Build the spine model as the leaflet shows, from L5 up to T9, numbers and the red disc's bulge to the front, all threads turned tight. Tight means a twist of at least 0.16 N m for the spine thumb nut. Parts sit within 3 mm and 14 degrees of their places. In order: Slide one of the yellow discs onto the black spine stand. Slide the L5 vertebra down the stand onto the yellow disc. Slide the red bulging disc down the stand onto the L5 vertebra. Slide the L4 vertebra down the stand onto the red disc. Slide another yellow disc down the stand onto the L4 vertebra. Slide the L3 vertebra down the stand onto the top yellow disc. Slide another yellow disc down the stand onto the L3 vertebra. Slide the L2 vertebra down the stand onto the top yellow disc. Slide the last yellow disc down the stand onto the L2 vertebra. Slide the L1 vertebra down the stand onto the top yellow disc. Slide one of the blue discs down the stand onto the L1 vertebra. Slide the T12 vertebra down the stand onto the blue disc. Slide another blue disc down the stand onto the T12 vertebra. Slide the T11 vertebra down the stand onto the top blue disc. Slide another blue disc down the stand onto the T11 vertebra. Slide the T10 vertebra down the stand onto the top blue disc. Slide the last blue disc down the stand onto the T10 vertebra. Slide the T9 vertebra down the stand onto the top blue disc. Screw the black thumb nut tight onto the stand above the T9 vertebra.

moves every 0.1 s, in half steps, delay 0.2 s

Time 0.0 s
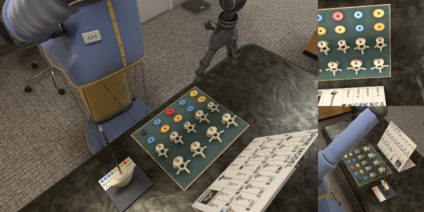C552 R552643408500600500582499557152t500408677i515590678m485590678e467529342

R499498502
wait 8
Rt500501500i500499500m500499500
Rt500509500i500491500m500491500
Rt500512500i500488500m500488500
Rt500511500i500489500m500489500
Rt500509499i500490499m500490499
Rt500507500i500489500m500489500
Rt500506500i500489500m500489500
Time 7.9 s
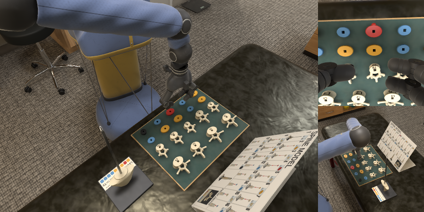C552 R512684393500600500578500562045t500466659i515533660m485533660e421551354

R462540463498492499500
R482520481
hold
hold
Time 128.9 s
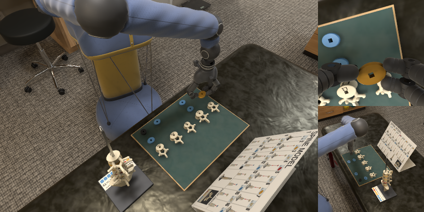C552 R544697419500600500591500541033t500471659i515526660m485526660e459560368

R449424441499504502500e421450477
R449426443e419452478
R451426443499502502500e420454483
R451426442499504502500e421456487
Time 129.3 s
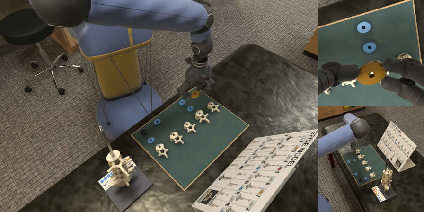C552 R533681406501600500592500539033t500471659i515526660m485526660e441548363

R451426442e420456491
R451426443499502502500e422456496
R451426443499504502500e424460498
R453426442e425462501
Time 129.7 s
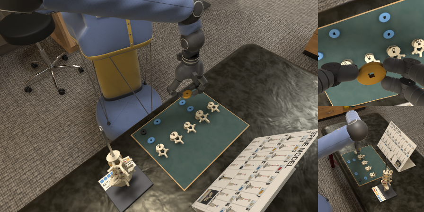C552 R522665393501600500593499537033t500471659i515526660m485526660e422538362

R453428442499504502500e427464503
R451426443e428466506
R449426443499504502500e430466508
R451426443e435468512
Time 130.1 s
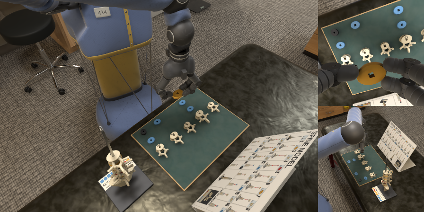C552 R511649380501600500594500534033t500471659i515526660m485526660e405530362

R451426443499502502500e438470515
R453428444499504502500e444452531
R453426442e449438542
R451424443499504502500e453450537
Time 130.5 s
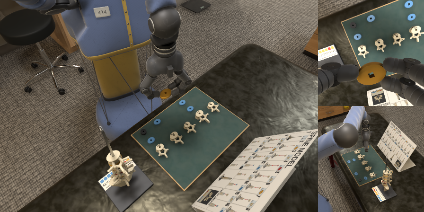C552 R499634367501600500595499532033t500471659i515526660m485526660e390521367

R451426443e454468527
R449428441499502502500e461458537
R450428439499504502500e469448548
R446436438e469462537
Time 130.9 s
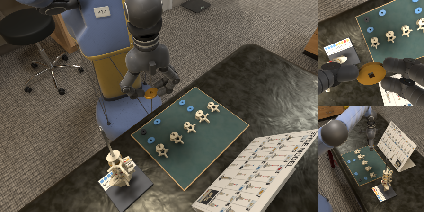C552 R489618354501600500595499530033t500471659i515526660m485526660e380511375

R443448435498502501500e469482523
R439462428e470492511
R435472425499502502500e474498505
R437486427e478504498
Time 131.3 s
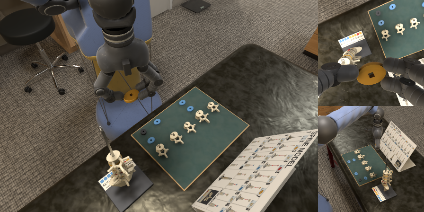C552 R476605339501600500596499528033t500471659i515526660m485526660e372505381

R443500435e481510493
R462518457e487514488
R481530478
R495522495
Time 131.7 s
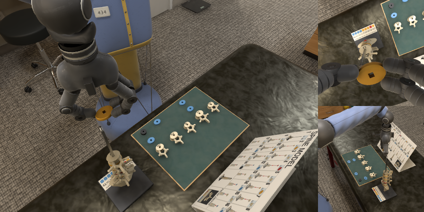C552 R463604324501600501596499528033t500471659i515526660m485526660e367506381

hold
R501496504
hold
hold
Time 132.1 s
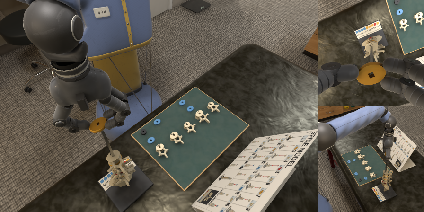C552 R461608322500600500596500528033t500471659i515526660m485526660e366508379

hold
hold
R503496503
hold
hold
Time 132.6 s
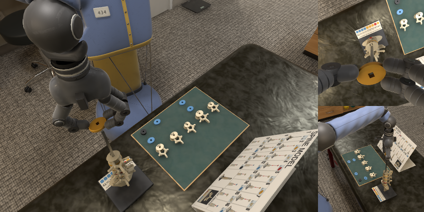C552 R461608322500600500596500528033t500471659i515526660m485526660e367508379

hold
R501506504
R501512504500502500500
R501516502
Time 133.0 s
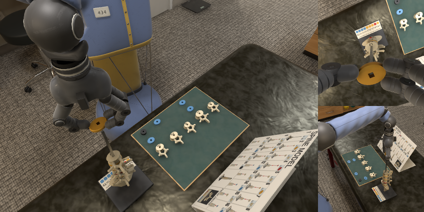C552 R461608322500600500596500528033t500471659i515526660m485526660e367508379

R501516502
R501522502
R501526502498500499500
R501530504497500497500
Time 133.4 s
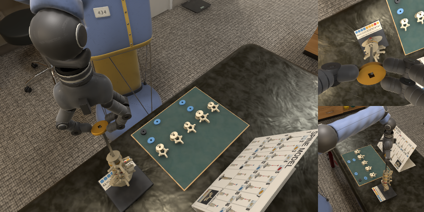C552 R461613322500600500596500527033t500471659i515526660m485526660e366510377

R501532502491500494500e474518489
R499532502482500489500e455520492
R499528502473500485500e434528493
R499528502470500482500e422546483
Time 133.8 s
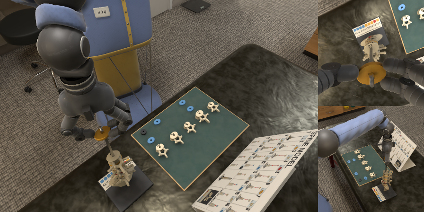C552 R461621322504600493596498527032t500471659i515526660m485525660e360514375

R501530502468500481500t500505498i500497500m500496498e421560477
R502532501468500481500t500504498e428554481
R502536499470500482500t500505498
R504550501479498486500t500506498i500496500
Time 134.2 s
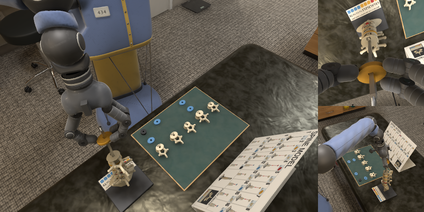C552 R461627321516594470596492528032t500471659i515526660m485524660e345523372

R504570501488498493500i500495499
R504580499495500497500t500506498e492568459
R504578501t500505498i500496499e495572457
R502558501t500506497
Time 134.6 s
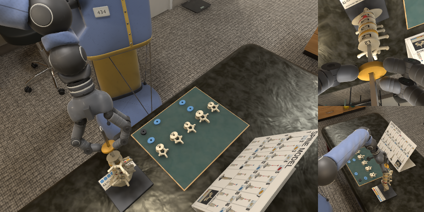C552 R462641321522589460595489529032t500471659i515526660m485524659e340533367

R502536501
R502514501
hold
hold
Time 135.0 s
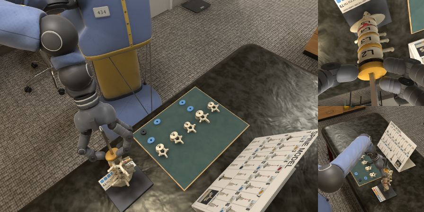C552 R462650321523589460595489529032t500471659i515526660m485524659e340540363

Rt500504498m500498499
Rt500501500i500499500m500499500
Rt500499500i500501500m500501500
Rt500498500i500502500m500503500
R502500501t500496500i500504500m500504500
Rt500495500i500505500m500505500
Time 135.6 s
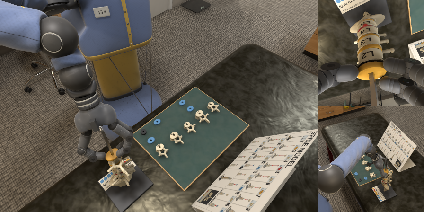C552 R462650321523589460595488529033t500470659i515527660m485524659e340540363

Rt500491505i500513509m500513508
Rt500490511i500510511m500511510
Ri500506508
R501496502i500504505m500507506
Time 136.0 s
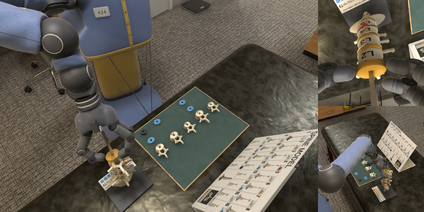C552 R462651321523589461595489529049t500463661i515536665m485533664e340540363

Rt500497503
Rt500499501
hold
Rt500502499
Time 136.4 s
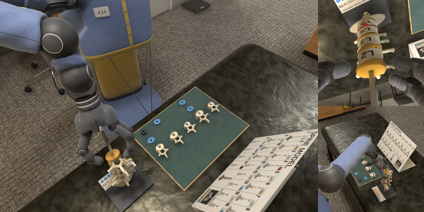C552 R462650320523589461595489529064t500456671i515542672m485542672e340540363

hold
Rt500499500
R496496507t500499500
R478490529
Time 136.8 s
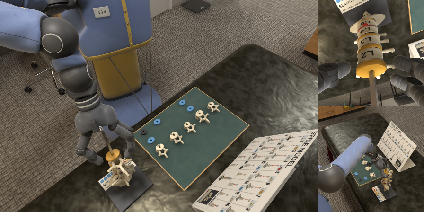C552 R462650321523589461595489529063t500457670i515543672m485542672e341540363

R456484555e451498522
R453484574501496502500e450494526
R471490585505490505500e468492518
R517508583508480510500e519490497
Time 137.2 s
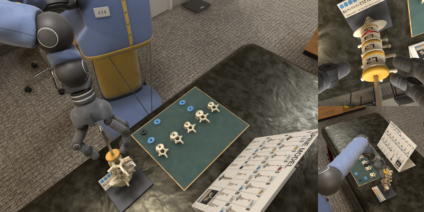C552 R455649328523589460595489529064t500456670i515543672m485542672e332538367

R560522576511472513500e570484479
R580532573514468516500e596486472
R582532572514468516500e601490471
R580532571513470514500e604498474
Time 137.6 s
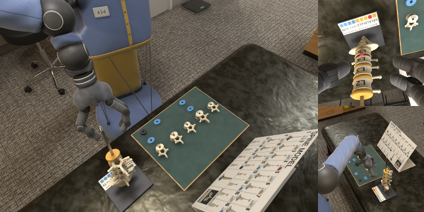C552 R461651345522593469590493544064t500456670i515543672m485542672e345534364

R581534569511474511500e608502475
R582540565510478509500e609510477
R585542560508482508500e611516478
R586542558507484506500e612520482
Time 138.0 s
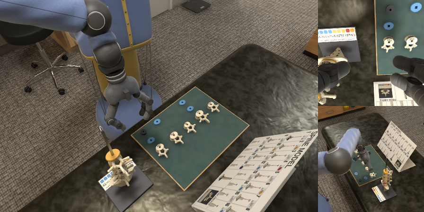C552 R479660361517597482579498561064t500456670i515543672m485542672e370533359

R585544560507484506500e611524486
R584544559507484506500e610528490
R584544558507484506500e609532494
R586544558507484506500e610534498
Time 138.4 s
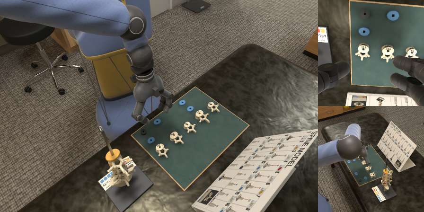C552 R497670373513599489571499571064t500456670i515543672m485542672e396537357

R586546558507484506500e611536505
R585546556507484506500e609538510
R584544558507484506500e606540514
R586544558505484505500e605542518
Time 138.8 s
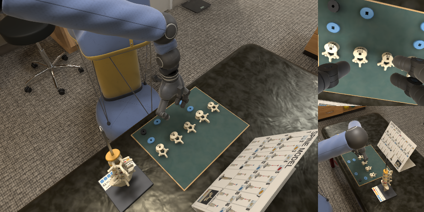C552 R516680386508600495562499579064t500456670i515543672m485542672e422543359

R584544558505484505500e603542523
R572538550505486503500e585538523
R556528540503490503500
R531514523
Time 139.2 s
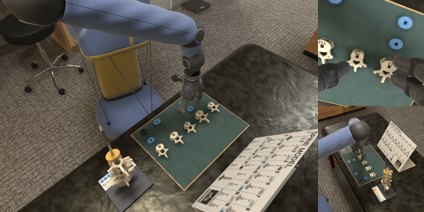C552 R534691398503600500552498585064t500456670i515543672m485542672e444551364

R510504509500498500500
hold
hold
hold
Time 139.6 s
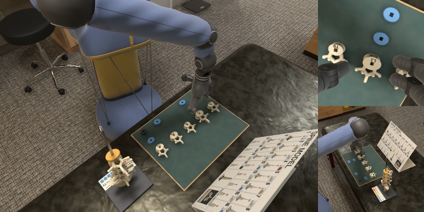C552 R539694402501600501549498587064t500456670i515543672m485542672e449553366

hold
R508524500
R515550498500498500500
R513558499e522542495
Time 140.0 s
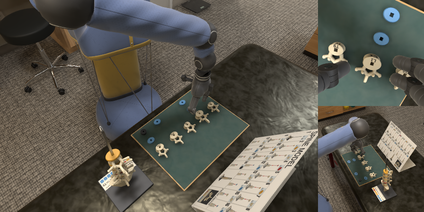C552 R540694401502600501549498587064t500456670i515543672m485542672e450555365

R506550502e518536496
R501538502e510530494
R499530502e507524496
R499514502
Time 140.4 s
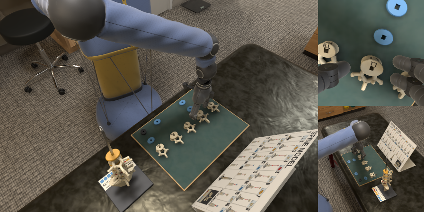C552 R542706401501600502548498588064t500456670i515543672m485542672e454563365

hold
R501498502
hold
Rt500492507i500491504m500491504
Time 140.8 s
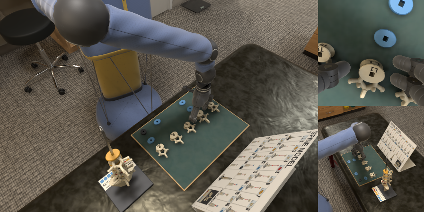C552 R542709401502600502548498588064t500456670i515543672m485542672e455564365

Rt500508507
Ri500491504m500491504
Rt500518501i500495503m500491503
Rt500513500m500490503
Rm500489501
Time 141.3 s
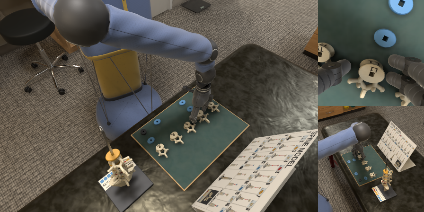C552 R542709401502600502548498588050t500461677i515534676m485534676e455564365

R499498502
Rt500504499m500489499
Rt500507498m500485498
Rt500509498m500483497
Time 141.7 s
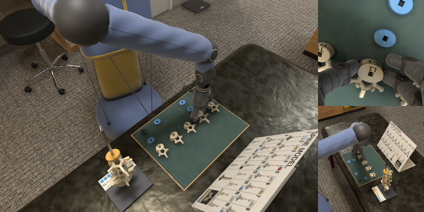C552 R542709401502600502548498588038t500469677i515533678m485527679e455564365

Rt500511497m500481495
Rt500514496m500479493
Rt500516495
Rt500503499m500497499
Rt500502499m500498499
R499496502
R501482502
R501464502m500496499
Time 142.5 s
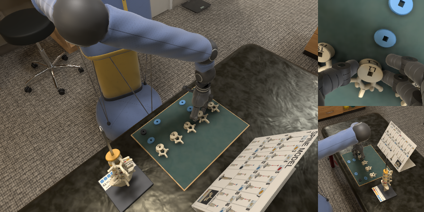C552 R542709401502600502548497588039t500469677i515533678m485527680e455564365

R501448502
R499444502
R502462501
R502486501
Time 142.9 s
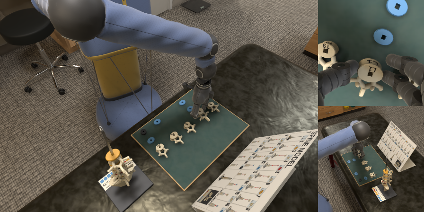C552 R542701401502600502548498588039t500469677i515533678m485527680e452558365

hold
hold
R482466483e472474495
R462436465e441450488
